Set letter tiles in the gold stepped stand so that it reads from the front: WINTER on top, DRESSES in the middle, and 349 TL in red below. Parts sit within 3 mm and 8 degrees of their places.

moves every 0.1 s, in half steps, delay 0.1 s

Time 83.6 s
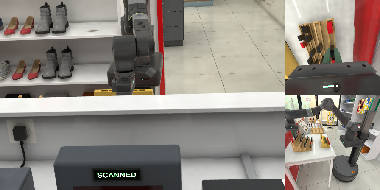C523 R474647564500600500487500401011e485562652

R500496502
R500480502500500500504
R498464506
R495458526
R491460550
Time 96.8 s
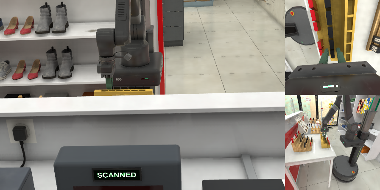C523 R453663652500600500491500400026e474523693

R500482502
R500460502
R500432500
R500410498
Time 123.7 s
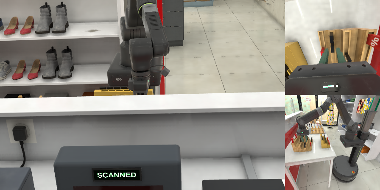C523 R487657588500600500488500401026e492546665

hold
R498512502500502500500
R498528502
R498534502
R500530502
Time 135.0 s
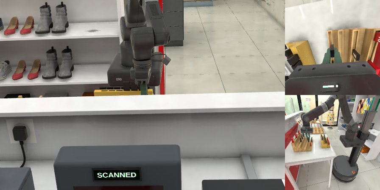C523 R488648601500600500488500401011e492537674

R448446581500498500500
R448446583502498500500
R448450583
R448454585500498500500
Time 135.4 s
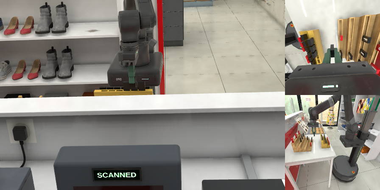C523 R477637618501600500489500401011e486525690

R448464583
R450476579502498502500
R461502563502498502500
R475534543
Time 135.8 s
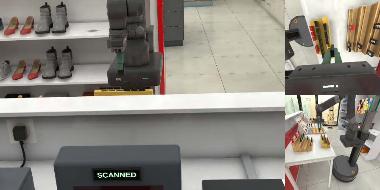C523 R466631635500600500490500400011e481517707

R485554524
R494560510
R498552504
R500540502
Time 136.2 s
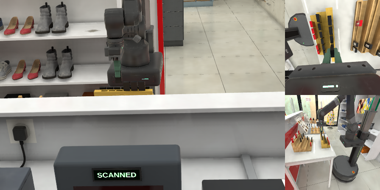C523 R464642640500600500490500400011e480518704

R500522502
R500508502
hold
hold
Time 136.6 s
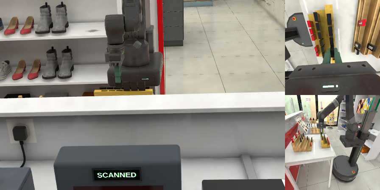C523 R464646640500600500490500400011e480519700

hold
hold
R502500500
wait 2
R500498502
hold
R500500502
R500506502
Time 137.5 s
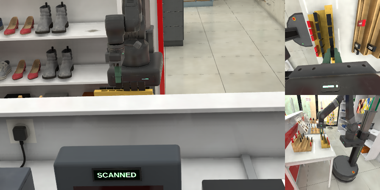C523 R464647640500600500490500400011e480520700

R500514502
R500516502
R500516502
R500516502
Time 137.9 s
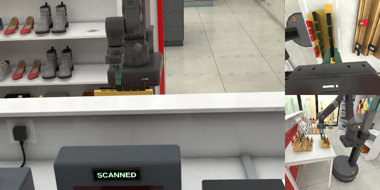C523 R464649640500600500490500400011e480520698

R500516502
R500510502
hold
hold
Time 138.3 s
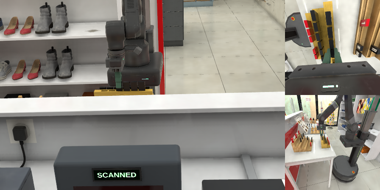C523 R464652640500600500490500400011e480522696

R500500502500498500515
hold
hold
hold
hold
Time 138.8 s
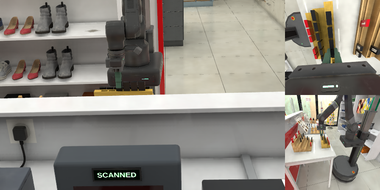C523 R464652640500600500491500400011e480522696

hold
R500488502
R500470502
R500442500
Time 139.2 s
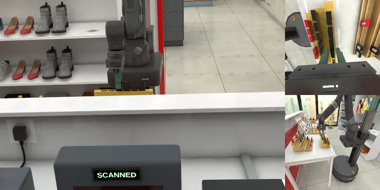C523 R464652640500600500491500400026e480521696

R500414500
R498398496500502500500
R498392486
R497404470500502500500
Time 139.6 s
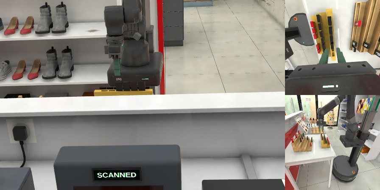C523 R464635639500600500491500400026e480516708

R495426454
R493458432
R492490410500502500500
R492516398
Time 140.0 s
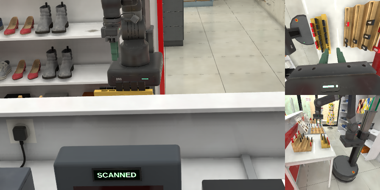C523 R463619629500600500490500401026e479516709

R492534398500502500500
R492544402
R490550404
R492554406498502500500
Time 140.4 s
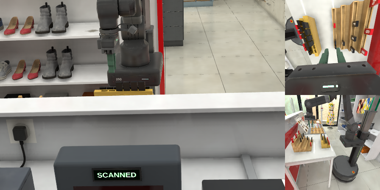C523 R461625607500600500488500401026e478526688

R492558408
R492558414498502500500
R494560424
R495556446
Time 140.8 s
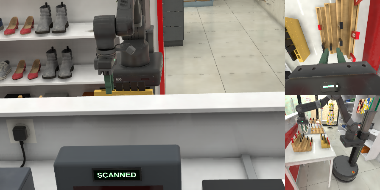C523 R458637587500600501487501401026e477541669

R499550474
R500534496
R500514502
hold
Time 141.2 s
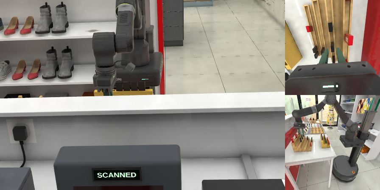C523 R458648579500600500487500401026e477549661

hold
hold
R500514502
R500528502
R500534502
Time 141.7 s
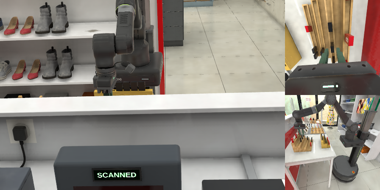C523 R458649579500600500487500401026e477550661

R500530502
R500518504
R500506502
R500498502
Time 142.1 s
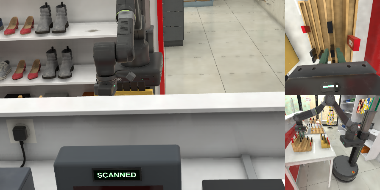C523 R458656579500600500487500401026e477553659

R500498502500500500481
hold
hold
hold
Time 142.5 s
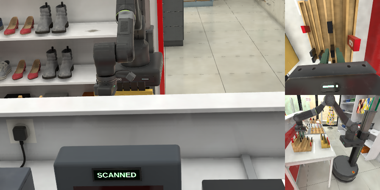C523 R458656579500600500487500401013e477553659

hold
hold
R500494502
R500480504500500500504
R500464510
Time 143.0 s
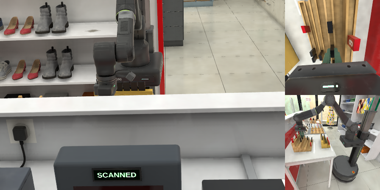C523 R458655579500600500487500401011e477552659

R499456534
R499456564
R496454588
R496456602500498500500
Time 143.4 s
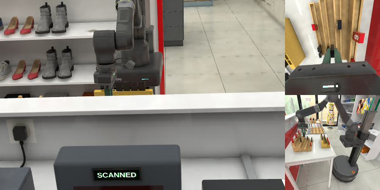C523 R458646589500600500487500401011e477544666

R496460606
R496464608502498500500
R496466608502498500500
R498468608502496500500
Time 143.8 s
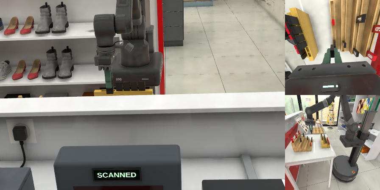C523 R457638611500600499488499401011e477529683

R498472610
R496482606
R496502588
R499522564500498500500
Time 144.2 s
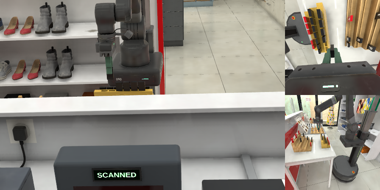C523 R456634634500600500490500401011e477519702

R499542534
R500554514
R500548504
R500532502
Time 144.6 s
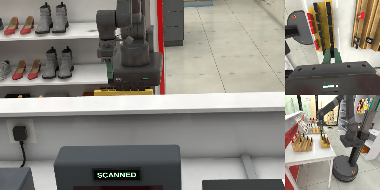C523 R456643640500600500491500400011e477518703

R500516502500500500500
hold
hold
hold
R500506502
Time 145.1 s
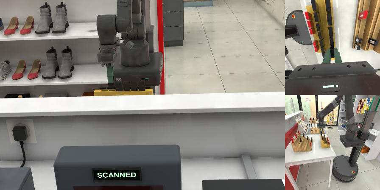C523 R456646640500600500491500400011e477520700

R500514502
R500518500
R500516500
R500516502
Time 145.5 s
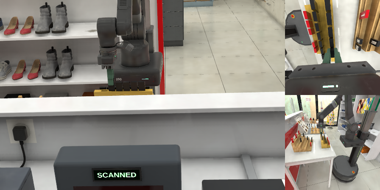C523 R456650640500600500491500400011e476521698

R500516502
R500512502
hold
hold
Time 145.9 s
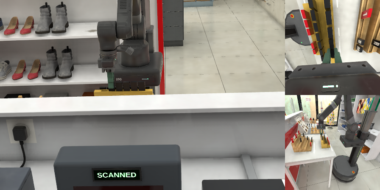C523 R456653640500600500491500400011e476522695

R500498502500500500515
hold
hold
hold
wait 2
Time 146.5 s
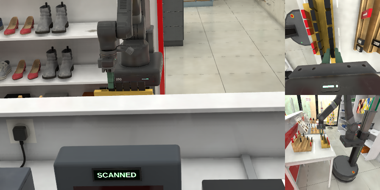C523 R456652640500600500491500400025e476522695

R502496502
R502480502
R500458502
R498430500
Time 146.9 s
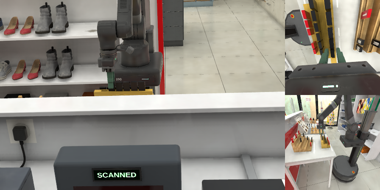C523 R456651640500600500491500400026e476521697

R498408496
R498404486500502500500
R497412472
R495440450500502500500
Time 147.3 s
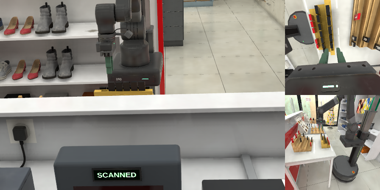C523 R456633639500600500490500400026e477516708

R494472430
R490506412500502500500
R488528402
R490544402500502500500
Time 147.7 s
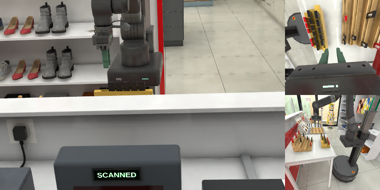C523 R454626624500600500489500401026e476519701

R490552406
R490560412498502500500
R492568420
R493578438
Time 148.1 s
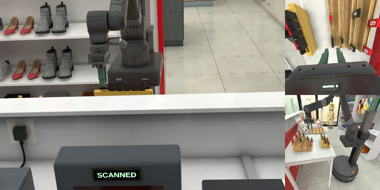C523 R451637604500600501488501401026e474531680

R495582458498502500500
R498570480
R500550496
R502526502
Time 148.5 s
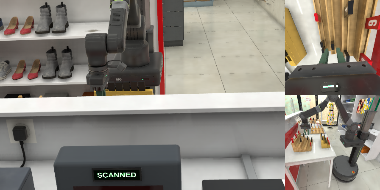C523 R450653593500600500486500401026e473543667

hold
hold
R500498502
R500500502
R500512502
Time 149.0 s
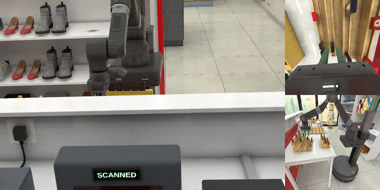C523 R450657593500600500486500401026e473544666

R500526502
R500534502
R500532502
R500520502
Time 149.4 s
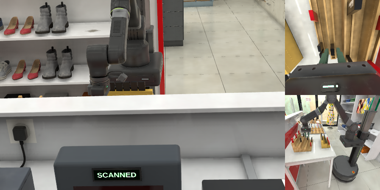C523 R450663593500600500486500401026e473547664

hold
hold
R500498502500498500481
hold
R500498502500500500500
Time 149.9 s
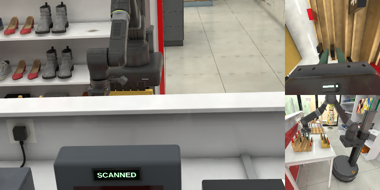C523 R450664593500600500487500401026e472548663

hold
hold
hold
R500496502
R500482502500500500504
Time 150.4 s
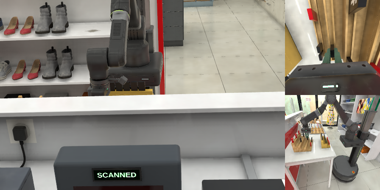C523 R450664593500600500487500401011e472548663

R500464508
R499450528
R499446550
R496442570500498500500
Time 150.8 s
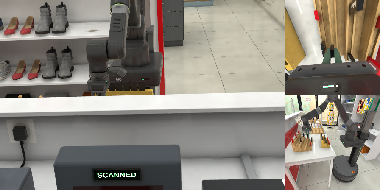C523 R450657597500600500487500401011e473544667

R496442582
R496442588500498500500
R496446590
R494448592502498500500
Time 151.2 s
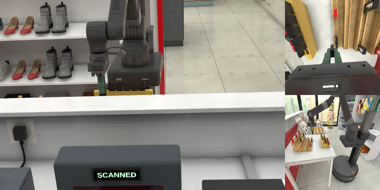C523 R450644615500600499488499401011e473530682

R496450592
R496460588502498500500
R496472582
R497498562500498500500
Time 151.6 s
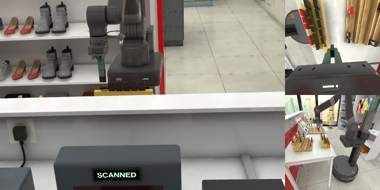C523 R449635634500600500490500401011e474520700

R499522542500498500500
R500542522
R500550508
R500544502
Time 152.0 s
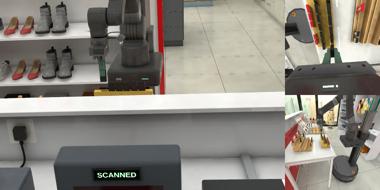C523 R448641641500600500491500400011e474518704

R500530502
R500512502
hold
hold
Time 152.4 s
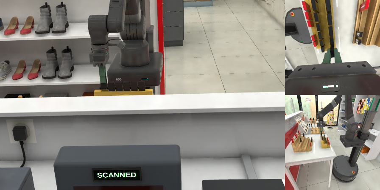C523 R448646641500600500491500400011e473520700

R502508500
R502516500
R500518500
R500514502
R500516502
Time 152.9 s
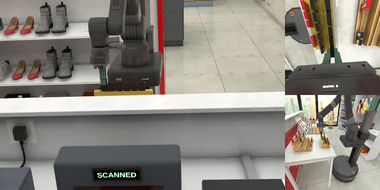C523 R448649641500600500491500400011e473521697

R500516502
R500510502
hold
hold
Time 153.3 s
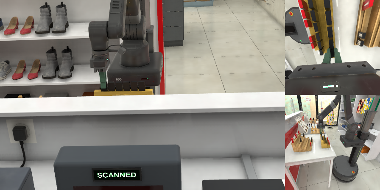C523 R448652641500600500491500400011e472522695

R500500502500500500515
hold
hold
hold
R502496502
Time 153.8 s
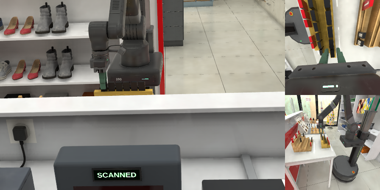C523 R448653641500600500491500400026e472522695

R502482502
R502466502500500500510
R504446508
R512432516
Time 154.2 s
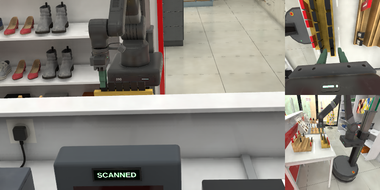C523 R448649641500600500491500400036e473521698

R525430535
R539436553
R549446565
R552454569
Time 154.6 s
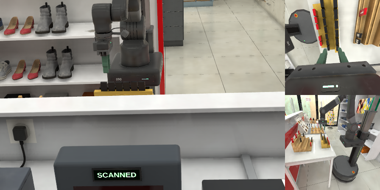C523 R454635648500600500491500400036e476515713

R554460571
R554466571
R554470571
R551474567
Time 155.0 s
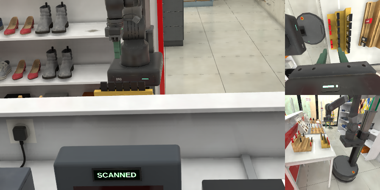C523 R465626663500600500491500400036e480510734

R539482551
R525490535
R514496516
hold
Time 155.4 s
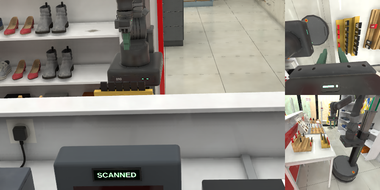C523 R474622674500600500491500400036e479510749

hold
hold
hold
hold
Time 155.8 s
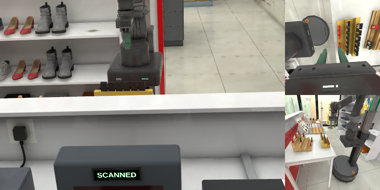C523 R475622674500600500491500400036e479510750

hold
R500500498
hold
hold
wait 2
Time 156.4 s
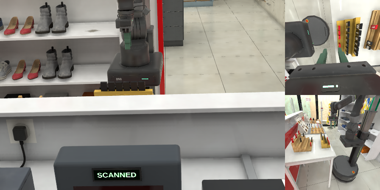C523 R475622674500600500491500400036e479510750

hold
hold
hold
hold
